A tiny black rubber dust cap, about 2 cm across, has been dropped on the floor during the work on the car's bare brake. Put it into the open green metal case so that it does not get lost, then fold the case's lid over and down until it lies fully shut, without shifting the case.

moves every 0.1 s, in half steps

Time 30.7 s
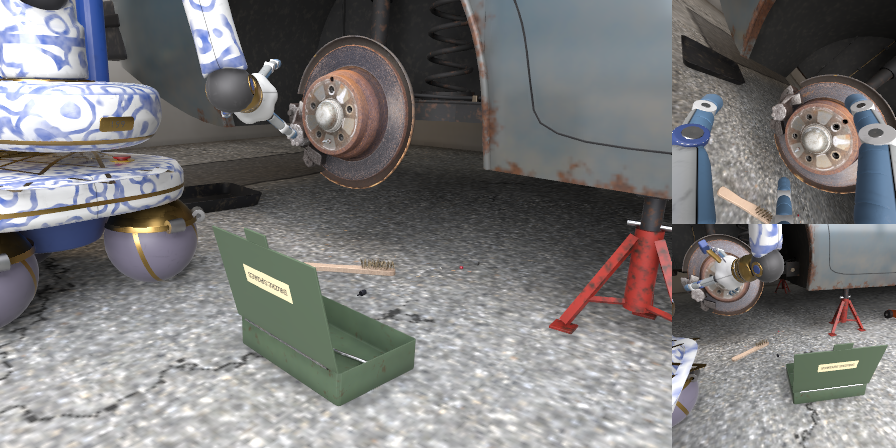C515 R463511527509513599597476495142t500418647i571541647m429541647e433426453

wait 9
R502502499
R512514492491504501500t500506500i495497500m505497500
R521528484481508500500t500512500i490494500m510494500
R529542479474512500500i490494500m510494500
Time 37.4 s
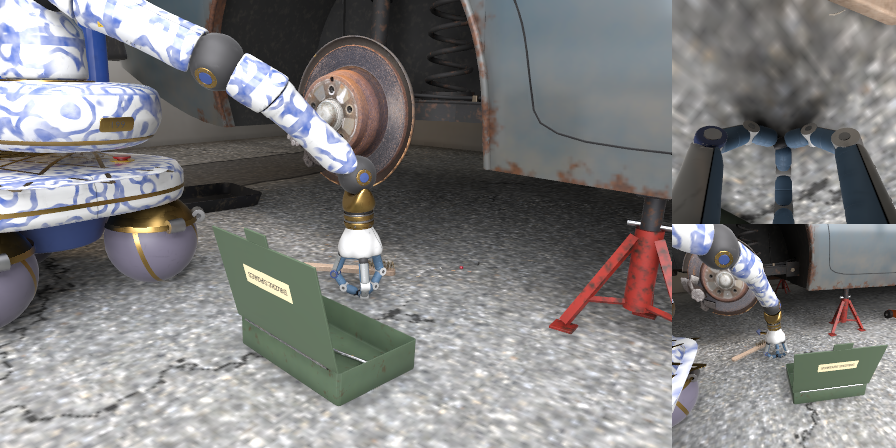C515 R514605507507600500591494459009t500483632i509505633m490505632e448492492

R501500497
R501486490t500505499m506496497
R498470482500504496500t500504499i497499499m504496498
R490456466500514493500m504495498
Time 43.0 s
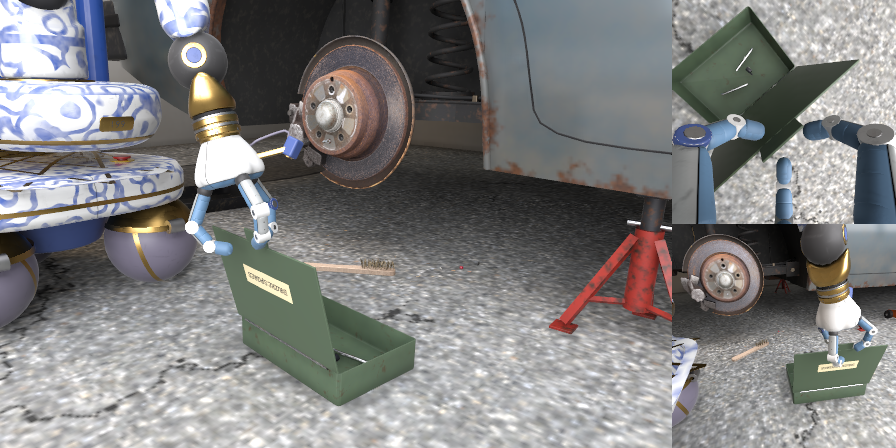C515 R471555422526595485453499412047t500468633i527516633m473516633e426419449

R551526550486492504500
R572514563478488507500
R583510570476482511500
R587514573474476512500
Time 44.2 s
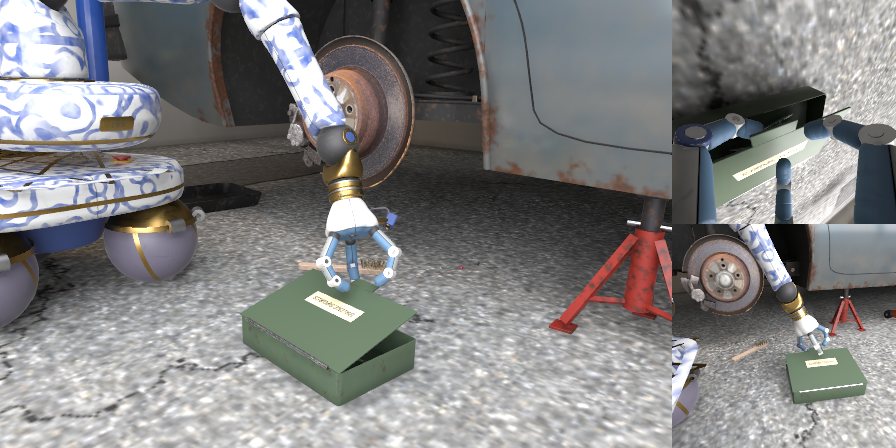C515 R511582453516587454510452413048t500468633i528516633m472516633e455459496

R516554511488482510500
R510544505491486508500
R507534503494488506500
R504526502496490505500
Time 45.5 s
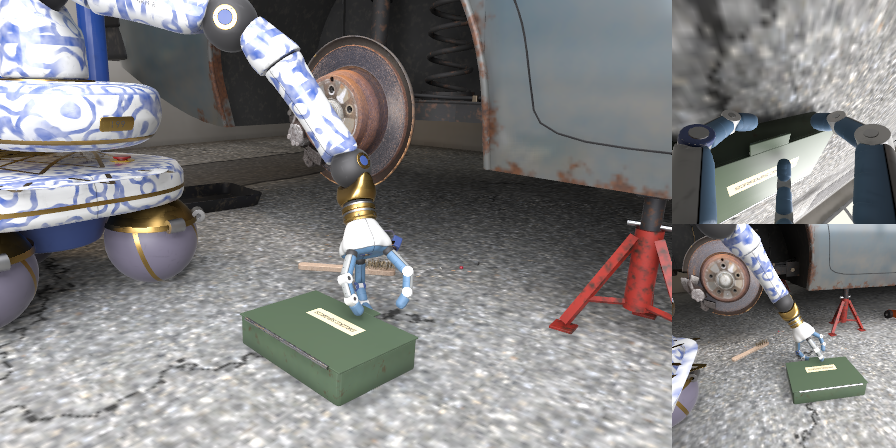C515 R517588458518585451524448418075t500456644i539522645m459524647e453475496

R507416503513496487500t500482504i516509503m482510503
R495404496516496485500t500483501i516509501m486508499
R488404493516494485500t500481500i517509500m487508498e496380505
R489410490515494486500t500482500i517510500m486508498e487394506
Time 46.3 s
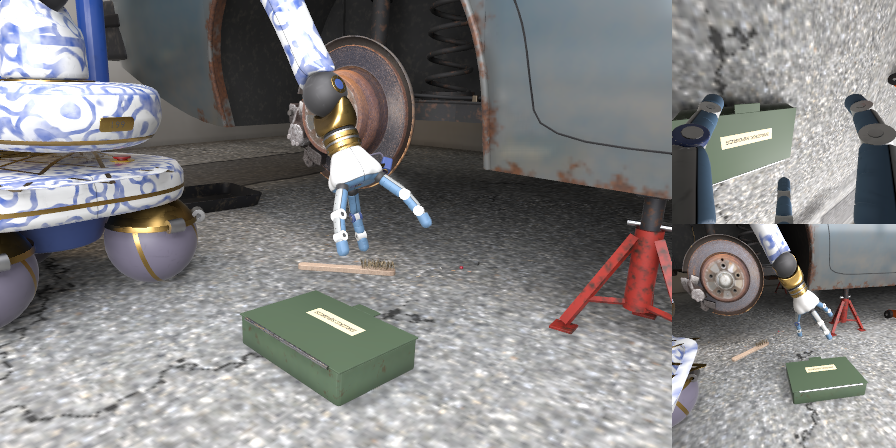C515 R516559457534588467521458412142t500418647i571541647m429541646e452437497

hold
hold
hold
hold
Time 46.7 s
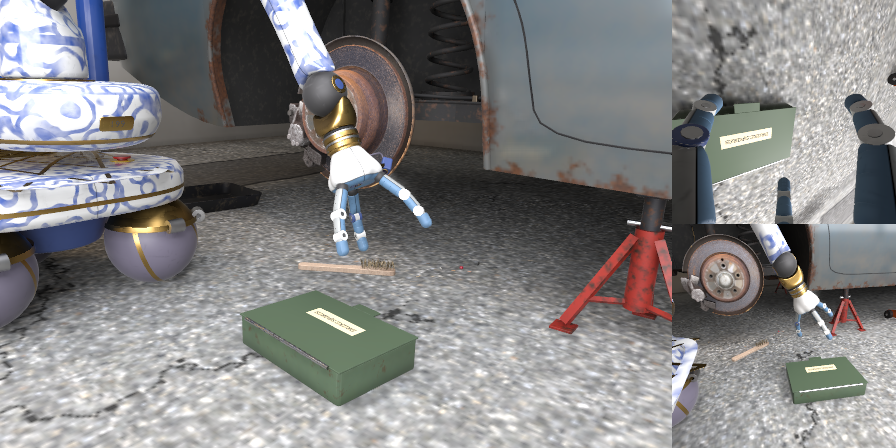C515 R516559457534588467521458412142t500418647i571541647m429541646e452437497

hold
hold
hold
hold
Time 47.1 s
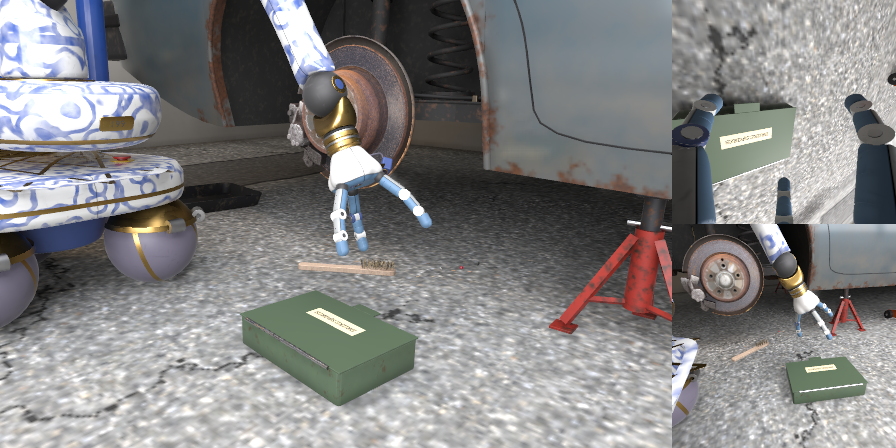C515 R516559457534588467521458412142t500418647i571541647m429541646e452437497

done
